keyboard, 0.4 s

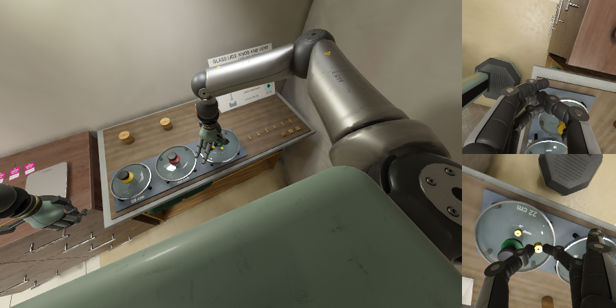R -81 595 392, -1 100 -1, -63 -2 -78, 11, tips 0 -16 144, 23 86 142, 0 13 145, -23 83 144. L -544 580 88, 0 100 0, -56 0 83, 0, tips 0 6 140, 23 6 142, 0 -6 147, -23 6 142. Base. Camera 736, 0 86 51, 100 0 0

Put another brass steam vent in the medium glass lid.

R> a71 f1 s30 e7 x11 L> thumb 0 6 2 index 0 -3 1 middle 0 -3 2 ring 0 -3 1
